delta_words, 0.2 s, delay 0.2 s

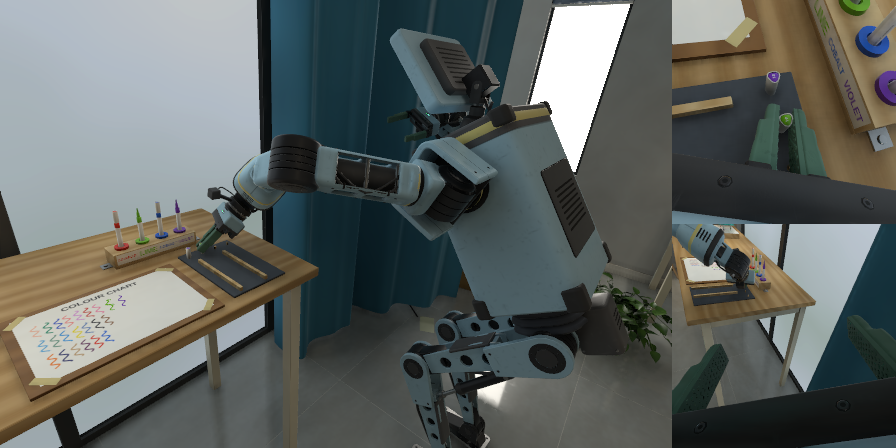R 223 172 1236, -91 24 -33, -40 -36 84, 110. L -328 451 852, -65 70 -30, -43 0 90, 10. Base. Camera 472, 2 40 92, 100 -6 0

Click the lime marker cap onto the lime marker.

L up 17 tipaway 0 close 10 B500500500
